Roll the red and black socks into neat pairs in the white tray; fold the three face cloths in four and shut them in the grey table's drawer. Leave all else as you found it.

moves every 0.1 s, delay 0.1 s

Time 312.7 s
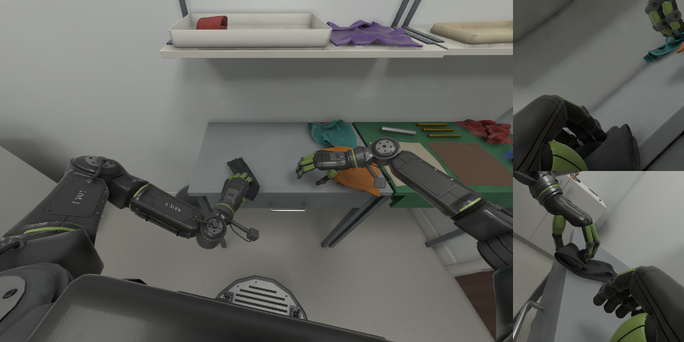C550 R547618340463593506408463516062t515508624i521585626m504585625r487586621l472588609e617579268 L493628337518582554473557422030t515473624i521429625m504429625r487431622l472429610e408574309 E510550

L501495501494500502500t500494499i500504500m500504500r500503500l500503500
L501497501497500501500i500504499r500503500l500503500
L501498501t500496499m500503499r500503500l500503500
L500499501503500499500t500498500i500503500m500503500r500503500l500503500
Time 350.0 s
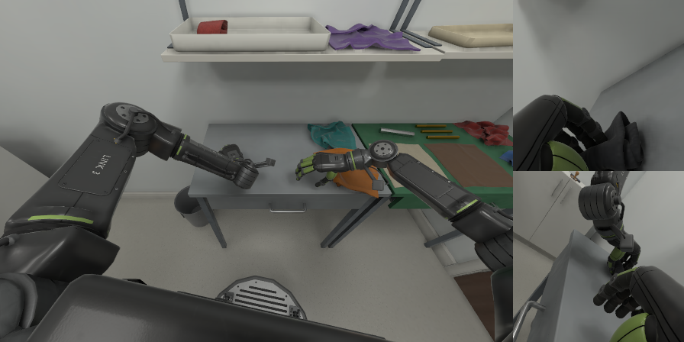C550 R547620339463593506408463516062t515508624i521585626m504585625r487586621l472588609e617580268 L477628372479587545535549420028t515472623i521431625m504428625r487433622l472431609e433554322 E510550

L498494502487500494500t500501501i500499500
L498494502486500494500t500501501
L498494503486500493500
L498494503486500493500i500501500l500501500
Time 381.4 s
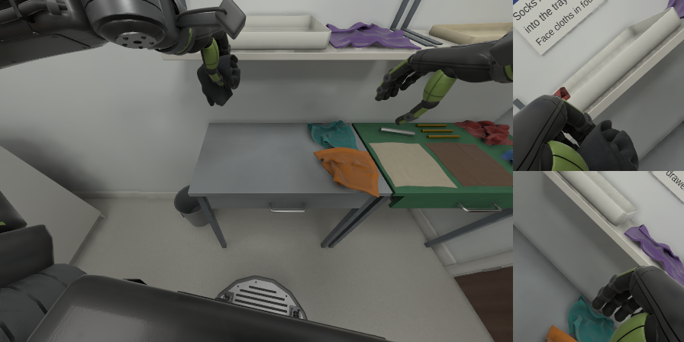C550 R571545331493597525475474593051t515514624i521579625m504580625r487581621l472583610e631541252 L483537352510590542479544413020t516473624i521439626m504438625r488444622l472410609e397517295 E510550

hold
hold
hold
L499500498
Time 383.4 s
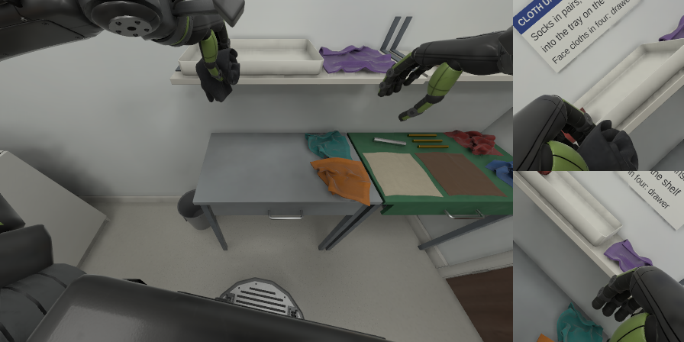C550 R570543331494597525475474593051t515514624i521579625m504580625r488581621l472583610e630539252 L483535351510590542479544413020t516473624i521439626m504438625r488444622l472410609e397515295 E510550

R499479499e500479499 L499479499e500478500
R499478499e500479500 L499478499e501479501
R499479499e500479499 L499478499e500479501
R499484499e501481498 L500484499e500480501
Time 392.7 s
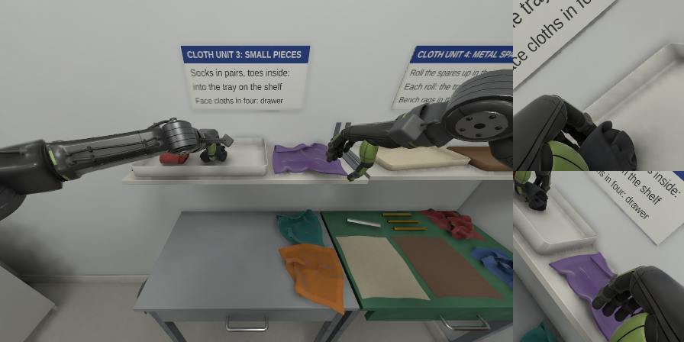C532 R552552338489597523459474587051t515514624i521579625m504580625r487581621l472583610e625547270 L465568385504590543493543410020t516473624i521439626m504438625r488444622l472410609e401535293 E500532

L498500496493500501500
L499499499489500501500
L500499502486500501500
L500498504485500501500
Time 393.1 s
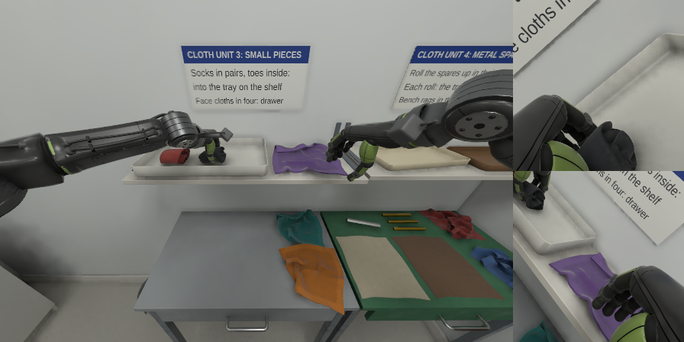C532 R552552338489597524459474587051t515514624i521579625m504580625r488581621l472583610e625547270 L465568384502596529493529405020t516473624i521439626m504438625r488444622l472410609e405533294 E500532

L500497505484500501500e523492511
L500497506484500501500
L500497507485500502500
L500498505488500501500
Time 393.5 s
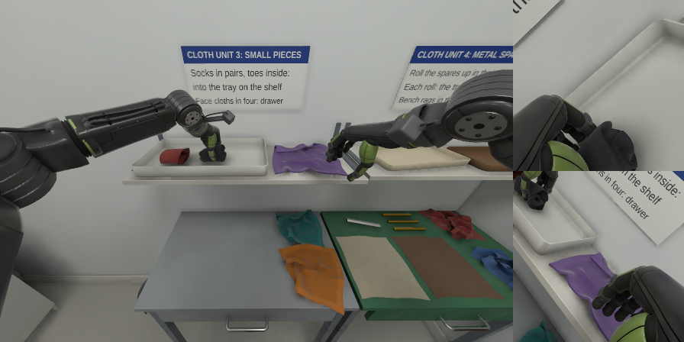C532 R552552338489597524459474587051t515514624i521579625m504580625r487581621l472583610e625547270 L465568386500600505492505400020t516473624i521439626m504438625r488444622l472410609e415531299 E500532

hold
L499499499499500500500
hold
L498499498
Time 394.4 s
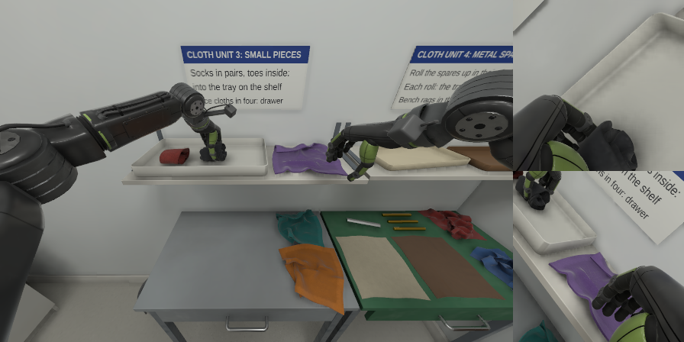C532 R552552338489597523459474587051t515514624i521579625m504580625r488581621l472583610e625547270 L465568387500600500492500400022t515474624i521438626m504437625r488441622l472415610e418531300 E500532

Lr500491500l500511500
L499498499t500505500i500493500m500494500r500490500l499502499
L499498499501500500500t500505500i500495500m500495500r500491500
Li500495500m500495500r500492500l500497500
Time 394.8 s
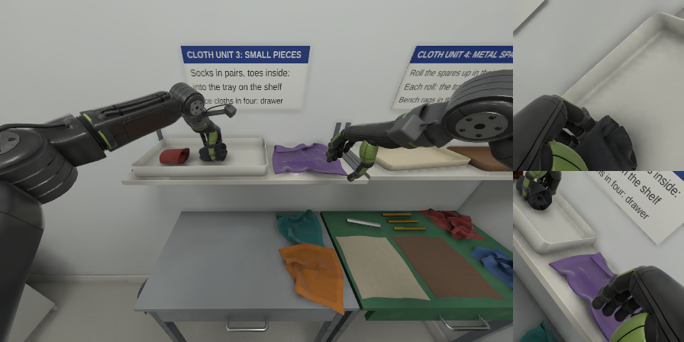C532 R552552338489597523459474587051t515514624i521579625m504580625r488581621l472583610e625547270 L465568387500600501492501400037t515479624i521428626m504427625r488428622l472423609e418531300 E500532

Lt500505500i500495500m500495500r500494500l500496500
L499498499r500496500
Lt500505500i500496500m500496500r500495500l500496500
Lm500497500
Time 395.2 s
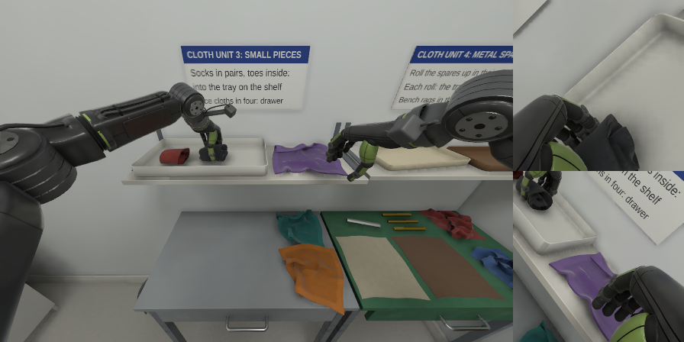C532 R552552338489597523459474587051t515514624i521579625m504580625r487581621l472583610e625547270 L465567387500600501492501400047t515484624i521422626m504422625r488422622l472419609e418531300 E500532

L499498499t500505500i500495500m500495500r500495500l500496500
L499498499501500500500
L499497498t500505500i500495500m500495500r500496500l500496500
Lm500497500
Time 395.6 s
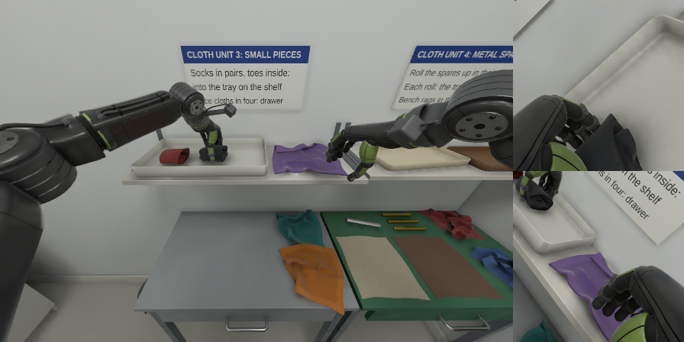C532 R552552338489597523459474587051t515514624i521579625m504580625r488581621l472583610e625547270 L465567387500600502492502400057t515489624i521417626m504417625r488417622l472415609e417531300 E500532

Lt500504500i500496500m500496500r500496500l500496500
L499498499
L499497499501500500500t501504500i500496500m500496500r500495500l501498500
Lr500497500l501498499
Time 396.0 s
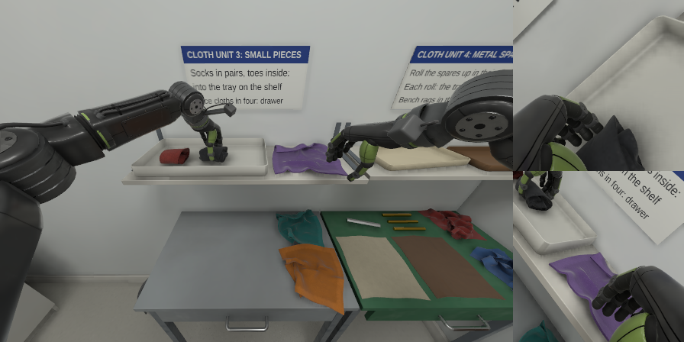C532 R552552338489597523459474587051t515514624i521579625m504580625r487581621l472583610e625547270 L465566387500600502492502400065t515493624i521413626m504413625r488412622l472411609e417530300 E500532

L499497499t500505500i500495500m500495500r500496500l500496499
L499497499501500499500r500497500
L499496498t500505500i500496500m500495500r500496500l499494498
L499496498501500500500t500503500m500497500r500497500
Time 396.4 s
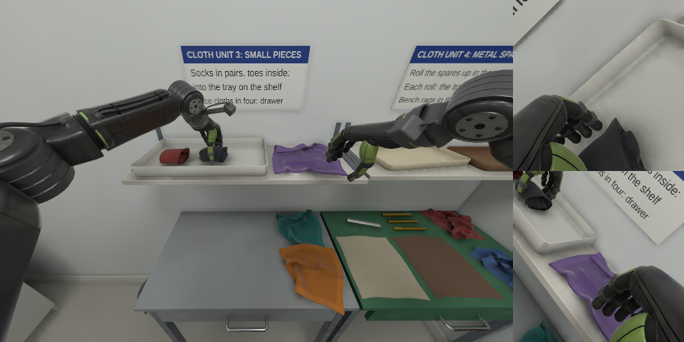C532 R552552338489597523459474587051t515514624i521579625m504580625r488581621l472583610e625547270 L465566387501600503492503400075t515498624i521408626m504408625r488408622l472407608e417530300 E500532

L499495498501500500500t500504500i500496500m500496500r500496500l500496498
L499494498501500500500t500503500
L499493498502500500500t500504500i500495499m500496500r500495500l500496498
L500492498
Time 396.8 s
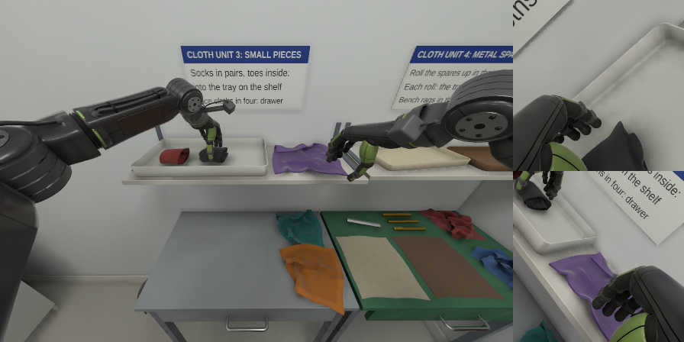C532 R552552338489597523459474587051t515514624i521579625m504580625r487581621l472583610e625547270 L465563387500600505492505400084t515503624i521404626m504404625r488404622l473406607e416529299 E500532

L499490498501500500500t500504500i500496500m500496500r500496500l499494497
L499488498502500500500
L499487497502500499500
L500487496503500499500
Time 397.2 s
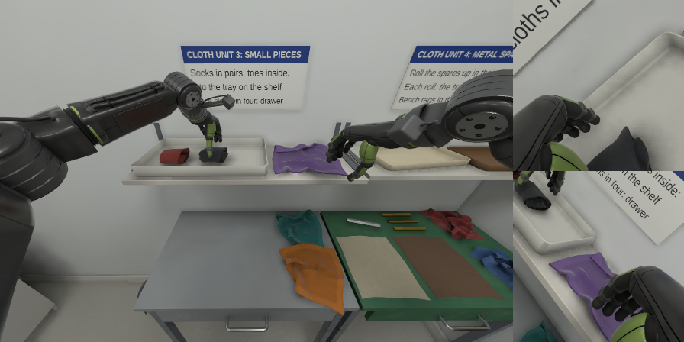C532 R552552338489597523459474587051t515514624i521579625m504580625r487581621l472583610e625547270 L465559387501600507492508401092t515507624i521400626m504400625r487400622l472403606e416528298 E500532

L500487495503500500500e500492496
L501487494503500500500
L503488492503500500500
L504489491
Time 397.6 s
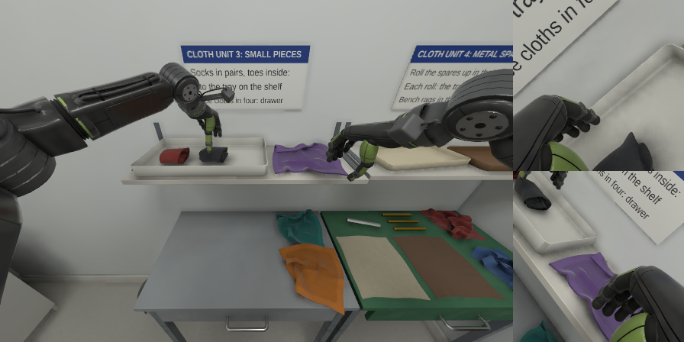C532 R552552338489597523459474587051t515514624i521579625m504580625r488581621l472583610e625547270 L466553385501599512492512401092t515507624i521400626m504400625r487400622l472403606e415524296 E500532

L504490490502500499500
L505490490503500499500
L505490490503500500500
L505491490502500500500
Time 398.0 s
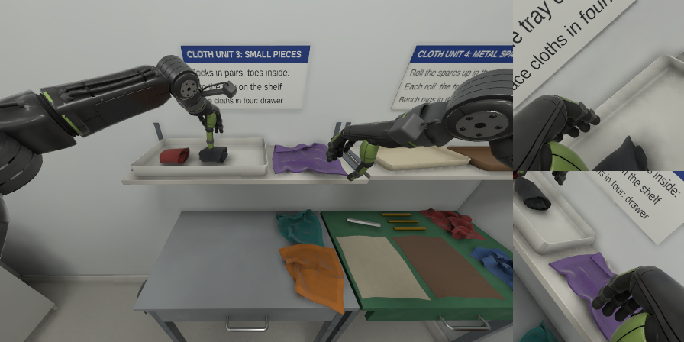C532 R552552338489597523459474587051t515514624i521579625m504580625r487581621l472583610e625547270 L469550381501599516492516402092t515507624i521400626m504400625r487400622l472403606e414522294 E500532

L505492490502500500500
L503495493
hold
hold
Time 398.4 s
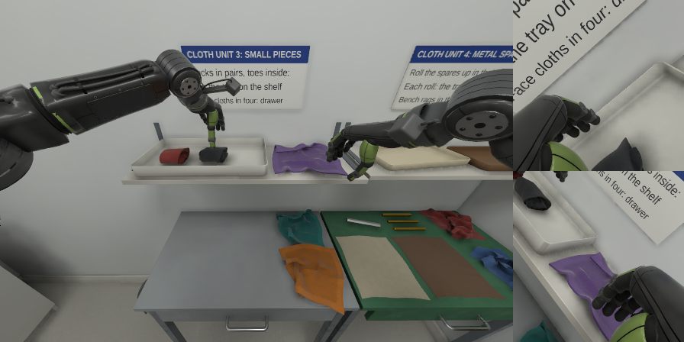C532 R552552338489597524459474587051t515514624i521579625m504580625r488581621l472583610e625547270 L470548379501598518492518402092t515507624i521400626m504400625r487400622l472403606e413521294 E500532

hold
hold
L499499497500507500500t500501500i500499500m500499500r500499500
L500499495500513500500r500498500l500496498
L500499495499516500500m500499500
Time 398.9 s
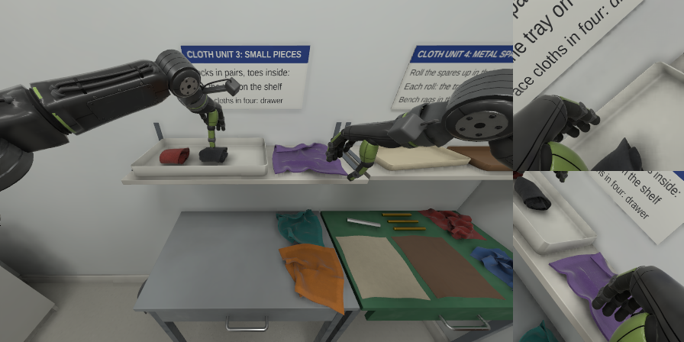C532 R552552338489597523459474587051t515514624i521579625m504580625r487581621l472583610e625547270 L470548379502599517486517403093t515507624i521399626m504400625r487399622l472403606e411523293 E500532

L500499495499516500500t500501500i500499500m500499500
L500500495500516500500m500499500
L501500495500516500500m500499500r500499500l499497499
L501500495499516500500m500499500e497507502
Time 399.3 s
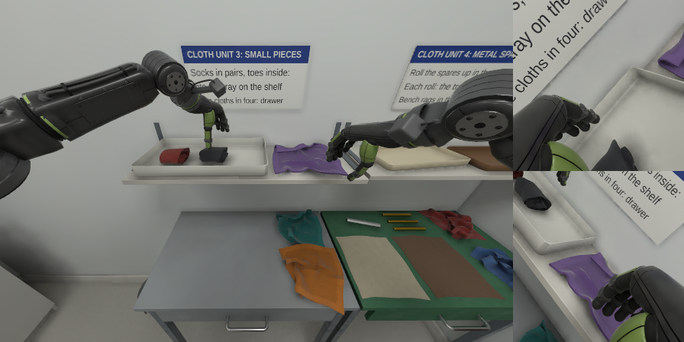C532 R552552338489597523459474587051t515514624i521579625m504580625r487581621l472583610e625547270 L471548377506599515463516409095t515509624i521398625m504399625r487398622l473401605e408527294 E500532

L501499495499516500500t500501500m500499500e499506502
L501499495499516500500m500499500
L501500495499516500500i500499500m500499500r500499500
L501500495500516500500l500499500
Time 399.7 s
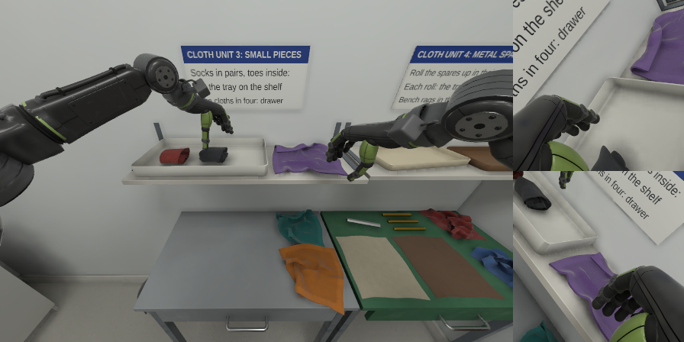C532 R552552338489597523459474587051t515514624i521579625m504580625r487581621l472583610e625547270 L472548375509599512442515420096t515509624i521398625m504398625r487397622l472398604e408530295 E500532

L501501495500516501500t500501500m500499500r500499500
L501500495500516501500m500499500
L501499494499516500500i500498499m500499500r500499500l500499499
L501499494499516500500m500499500
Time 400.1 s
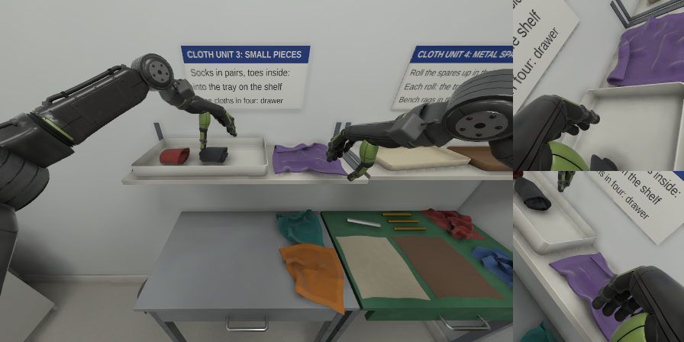C532 R552552338489597523459474587051t515514624i521579625m504580625r487581621l472583610e625547270 L473549373511599509424514436096t515510624i521398626m504397625r487396622l472399604e410533297 E500532

L501500495500516501500t501501500i500497499m500498500r500499500
L501500495500516501500m500499500l500497498
L502500495499516501500m500499500r500499500
L502500495500516501500
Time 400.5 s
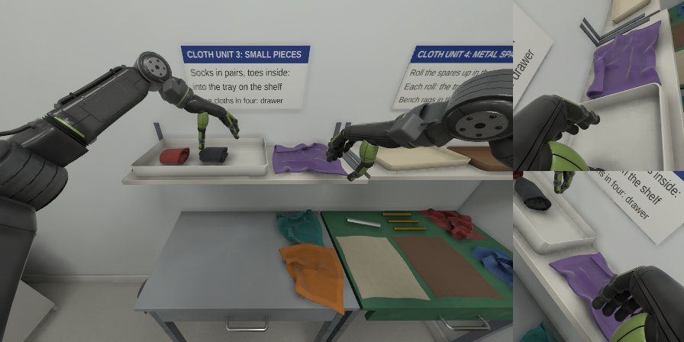C532 R552552338489597524459474587051t515514624i521579625m504580625r488581621l472583610e625547270 L474549371512599505410513459096t515511624i521397625m504395625r487395622l473400605e415535300 E500532

L502500495500516501500t500501500i500497499m500499500r500499500l499496498
L501500494500516501500
L501500494500516501500t500501500m500499500r500499500l499496498
L501500494500515501500
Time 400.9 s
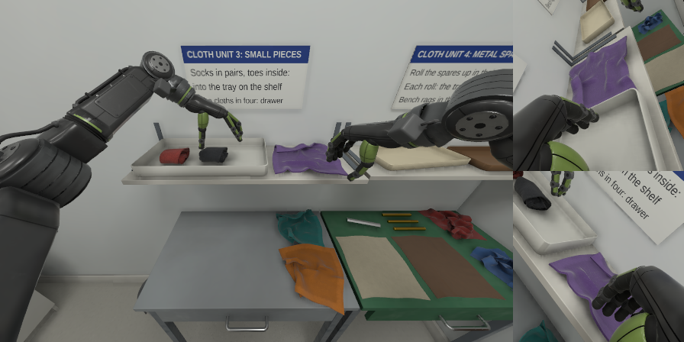C532 R552552338489597523459474587051t515514624i521579625m504580625r488581621l472583610e625547270 L475549370511599503403512479096t515512623i521395624m504394625r487394622l472397603e422535303 E500532

L501500495500514501500
L500499496500509500500t500501500
hold
hold
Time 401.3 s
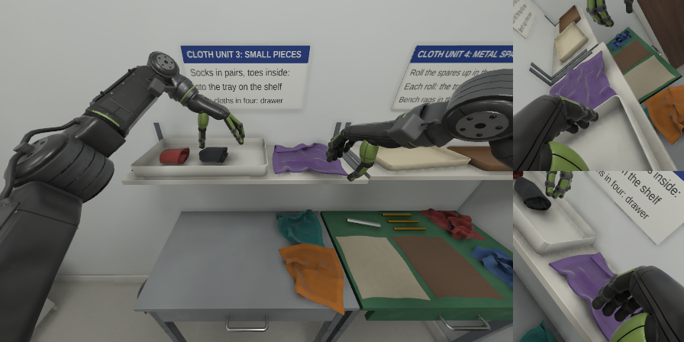C532 R552552338489597523459474587051t515514624i521579625m504580625r487581621l472583610e625547270 L475550369511599501401511496096t515512623i521394624m504394625r487393622l472396602e428534305 E500532

hold
hold
hold
B503503500
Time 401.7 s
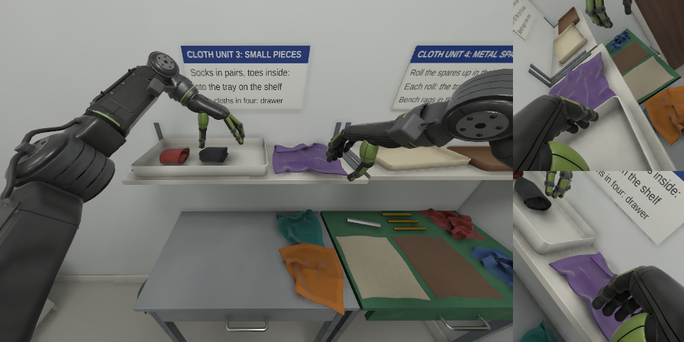C532 R552552338489597524459474587051t515514624i521579625m504580625r487581621l472583610e625547270 L475550369511599501401511495096t515512623i521394624m504394625r487393622l472396602e428534305 E500532

B513510501
B525520502
L494503504499500500500 B534527502
B535529502
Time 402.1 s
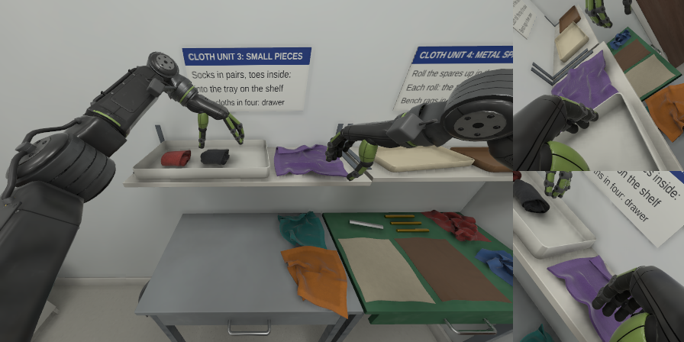C531 R551552339489596524459474587051t515514624i521579625m504580625r488581621l472583610e622547273 L474549369510599501401510495096t515512623i521394624m504394625r487393622l472396602e427534307 E500532

L496502504 B530525502
B520517502
L507493489
hold
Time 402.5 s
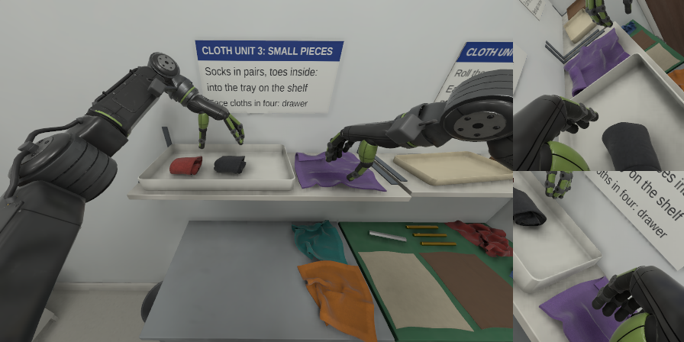C532 R552552336490597523458475588051t515514624i521579625m504580625r488581621l472583610e628546266 L476551368511599499401511495096t515512623i521394624m504394625r487393622l472396602e430534301 E500532

hold
hold
hold
hold
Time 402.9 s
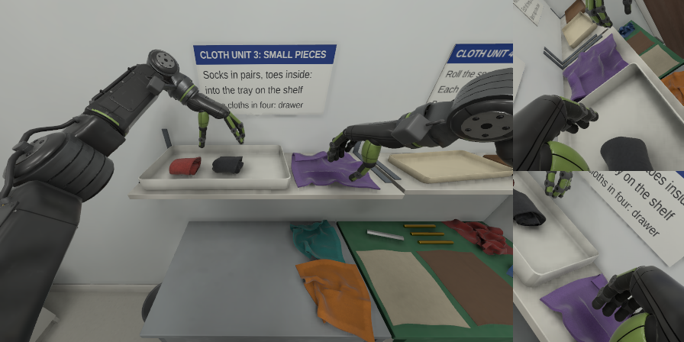C532 R551552338489597524459474587051t515514624i521579625m504580625r487581621l472583610e624547271 L475549369510599501401510496096t515512623i521394624m504394625r487393622l472396602e428534306 E500532

hold
hold
hold
hold
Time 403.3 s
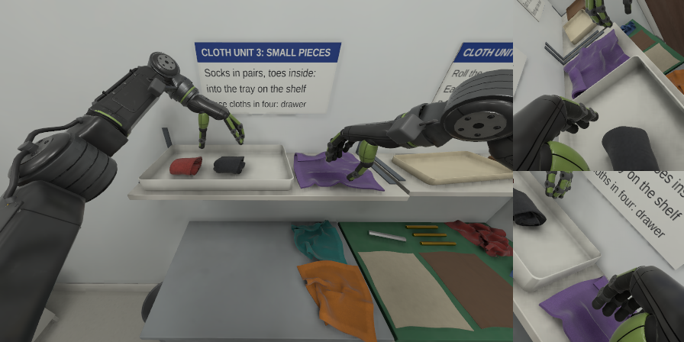C532 R552552337489597523459474587051t515514624i521579625m504580625r488581621l472583610e625547269 L475550369511599500401511495096t515512623i521394624m504394625r487393622l472396602e429534304 E500532

R500499499 L502504496500501502500
L503509496500502503500
L503511495500502504500
L502510495500501504500
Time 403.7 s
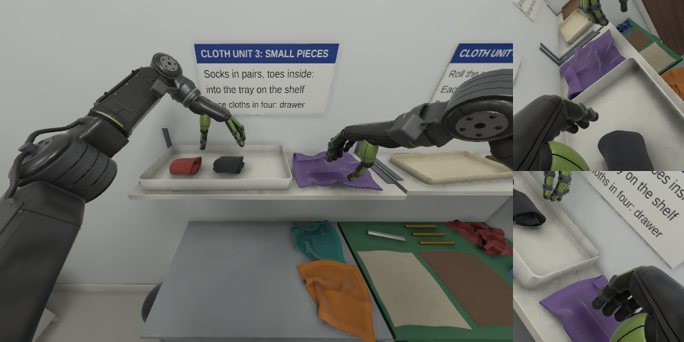C532 R552552338489597523459474587051t515514624i521579625m504580625r488581621l472583610e625547270 L476552368507600500400507497096t515512623i521394624m504394625r487393622l472396602e428535305 E500532

L502509494500501504500
L502509494500502503500
L502509494501502503500
L501510496
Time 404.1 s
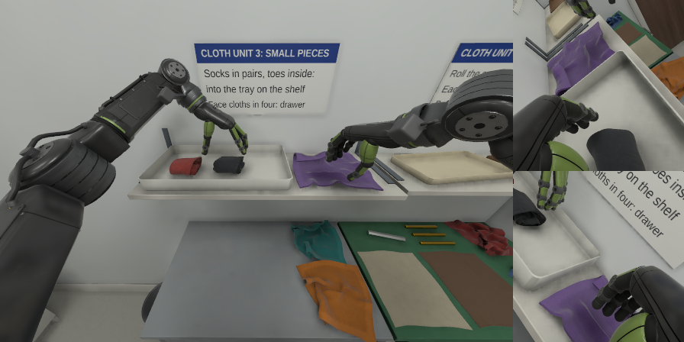C532 R552552338489597524459474587051t515514624i521579625m504580625r488581621l472583610e625547270 L478557366502600500400502500096t515512623i521394624m504394625r487393622l472396602e427537305 E500532

L500511497500500501500
L499511498
L499510498
L499510498
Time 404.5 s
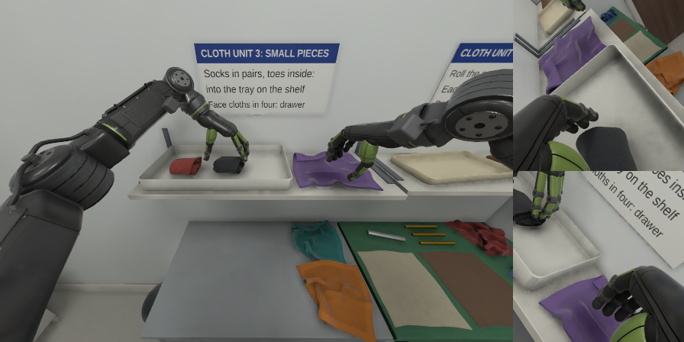C532 R552552338489597523459474587051t515514624i521579625m504580625r488581621l472583610e625547270 L478562366500600500400500500096t515512623i521394624m504394625r487393622l472396602e424540305 E500532

L499510498
L499510498
L499510499
L499510499t500499500i500501500r500501500
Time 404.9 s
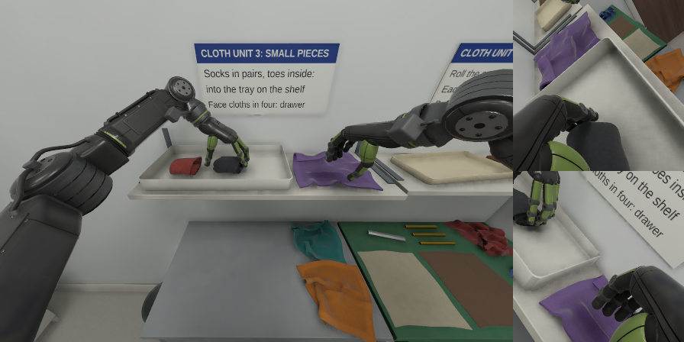C532 R552552338489597523459474587051t515514624i521579625m504580625r488581621l472583610e625547270 L478566365500600500400500500096t515512623i521394624m504394625r487393622l472396602e422543306 E500532

L499508498
L498506498
Li500497499
hold
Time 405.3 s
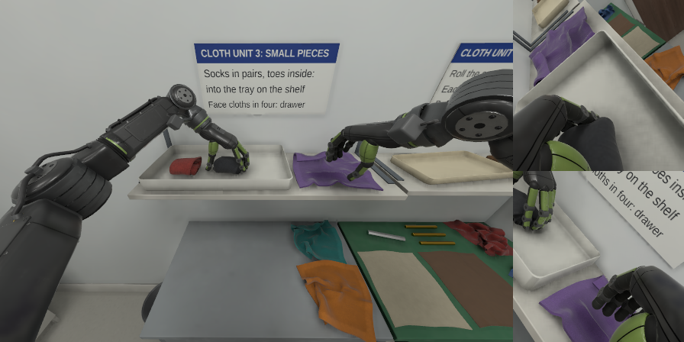C532 R552552338489597523459474587051t515514624i521579625m504580625r488581621l472583610e625547270 L478570365500600500400500500096t515512623i521399626m504394625r487394622l472396602e421545305 E500532

L500499499t500498501i500498499m500502500r500502500l500502501
hold
L499499498
hold
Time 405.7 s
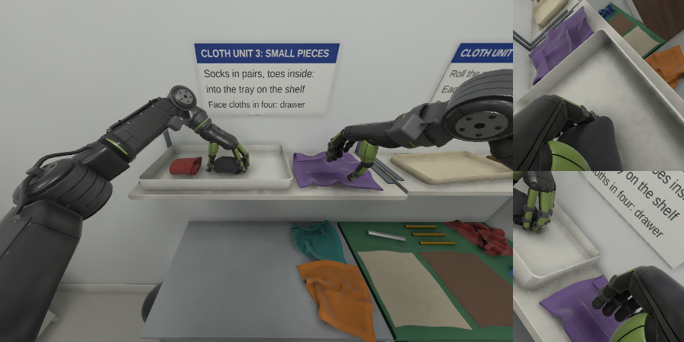C532 R552552338489597523459474587051t515514624i521579625m504580625r488581621l472583610e625547270 L478570366500600500400500500096t515509624i521401626m504396625r487396622l472398603e421545306 E500532

Lt500497501r500505500l500503502
Lt500492502i500499500m500502500
Lt500497501i500496499m500501500
Lt500494502i500499500m500502501
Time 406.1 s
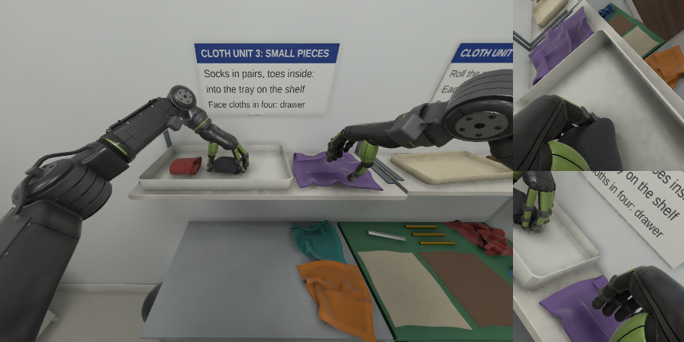C532 R552552338489597523459474587051t515514624i521579625m504580625r488581621l472583610e625547270 L478570365500600500400500500091t515505625i521401626m504397625r487400622l472400605e421545305 E500532

Lt500490502i500503501m500504501r500501500l500501501
Lt500488502i500506501m500504500
hold
Lt500494501i500503501m500502500r500501500
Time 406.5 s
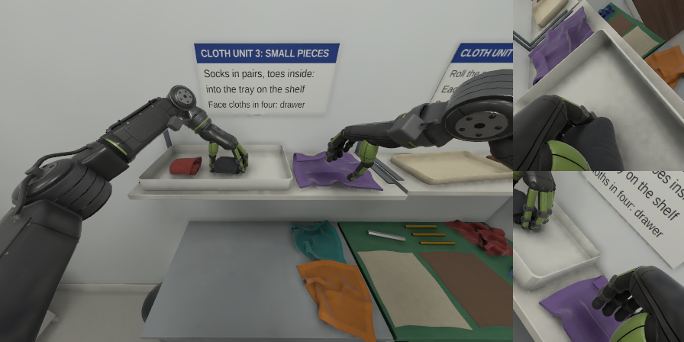C532 R552552338489597523459474587051t515514624i521579625m504580625r488581621l472583610e625547270 L478570365500600500400500500078t515495627i521404627m504401626r487401622l472402606e421545305 E500532

Lt500496500m500502500r500502500l500501501
Li500502500
L499499499r500502500
hold
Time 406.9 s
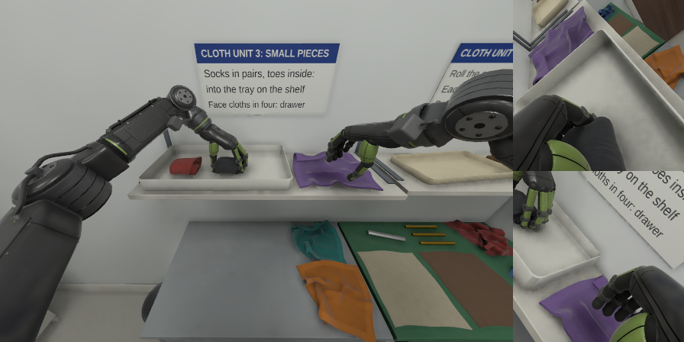C532 R552552338489597523459474587051t515514624i521579625m504580625r488581621l472583610e625547270 L478570366500600500400500500071t515490627i521407627m504403626r487403622l472404606e421545306 E500532

Lt500499499i500501500m500501500r500502500l501500500
L498499498t500498499
Lm500502500
Lt500498500i500502500m500503500r500502500l500501501
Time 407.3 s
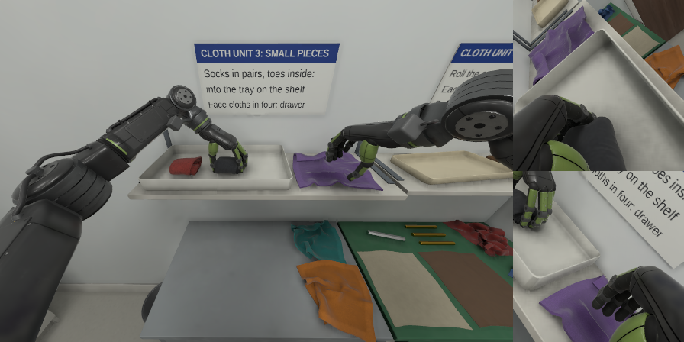C532 R552552338489597523459474587051t515514624i521579625m504580625r488581621l472583610e625547270 L478570366500600500400500500068t516489626i521408627m504403626r487405622l473404607e421545305 E500532

Lt500498500i500503500m500503500r500503500l499502501
Lt500497499i500503499
Lm500502500r500502500l500502501
Lt500497499i500502499m500503500r500503500l500502501
Lt500495498i500505499m500506499r500506500l500506502
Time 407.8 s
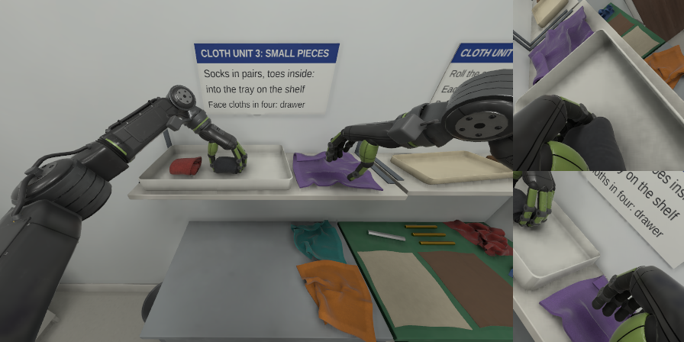C532 R552552338489597523459474587051t515514624i521579625m504580625r488581621l472583610e625547270 L478570366500600500400500500061t516486626i521412626m504407626r488408622l472407608e421545305 E500532

Lt500493498i500507499m500507499r500508500l500507501
L498499499t500492498i500508499m500509499r500509500l500509501
Lt500493499i500508499m500509500r500509500l500508500
Lt500502500i500503500m500506500r500508500l500507500
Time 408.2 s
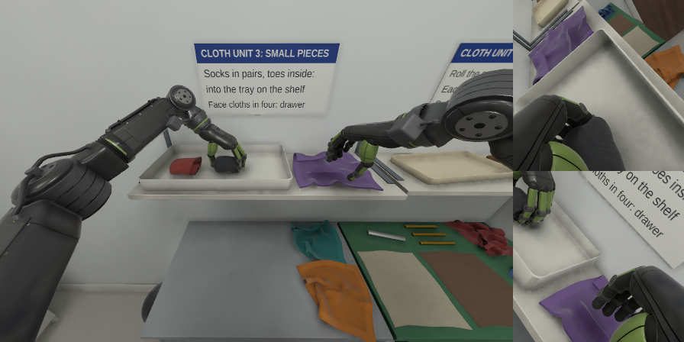C532 R552552338489597523459474587051t515514624i521579625m504580625r488581621l472583610e625547270 L477570366500600500400500500046t516478623i521420625m504416625r488417622l472416609e421545305 E500532

Lt499507501i500499500r500507500l500505500
Lt499508501m500500501r500502500l500502500
Lt499507500i500498500r500498500l500497500
Lt500505500i500498500m500499500r500494500l500495500
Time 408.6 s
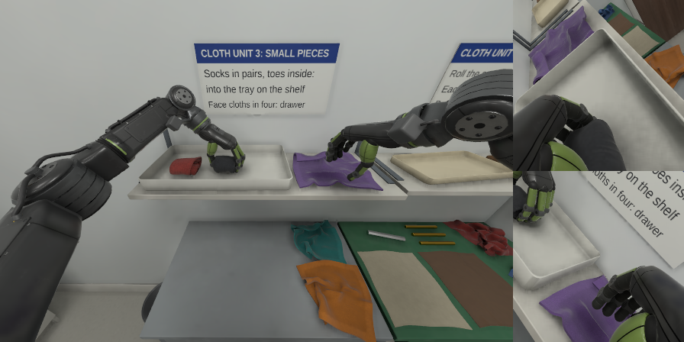C532 R552552338489597523459474587051t515514624i521579625m504580625r488581621l472583610e625547270 L477570366500600500400500500049t515484624i521420625m504420625r488424622l472422609e421545305 E500532

hold
hold
hold
hold
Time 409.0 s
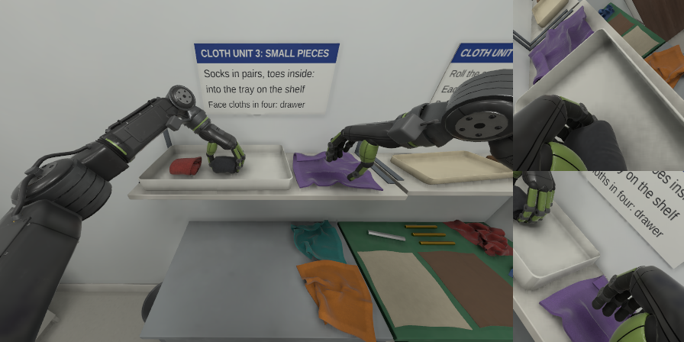C532 R552552338489597523459474587051t515514624i521579625m504580625r488581621l472583610e625547270 L477570366500600500400500500054t515488624i521419625m504419625r488418622l472417609e421545305 E500532

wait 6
L498499498
hold
hold
hold
Lt500502500i500498500m500497500r500498500l500497500
hold
Lt500502500
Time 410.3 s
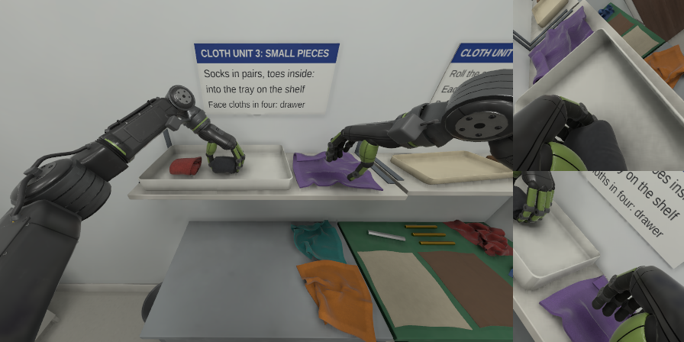C532 R552552338489597523459474587051t515514624i521579625m504580625r487581621l472583610e625547270 L477570366500600500400500500058t515490624i521417625m504416625r487416622l472414609e421545305 E500532

hold
Lt500503500i500497500m500498500r500497500l501498500
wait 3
Lt500503500i500498500m500497500r500497500l500498499
hold
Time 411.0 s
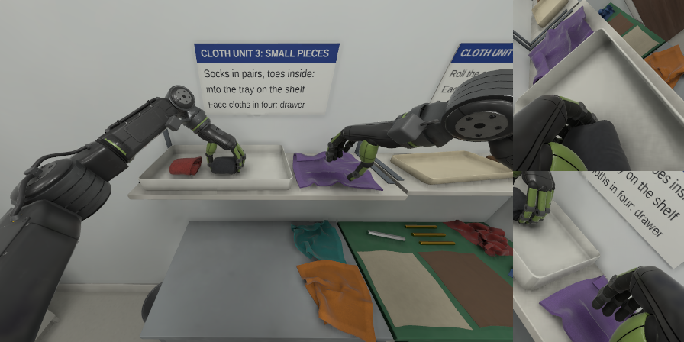C532 R552552338489597523459474587051t515514624i521579625m504580625r488581621l472583610e625547270 L477570366500600500400500500065t515493624i521413625m504413625r487412622l473411609e421545305 E500532

Lt500502500
Ll500501501
Lt500503500i500497500m500497500r500498500l501500500
Ll500499500
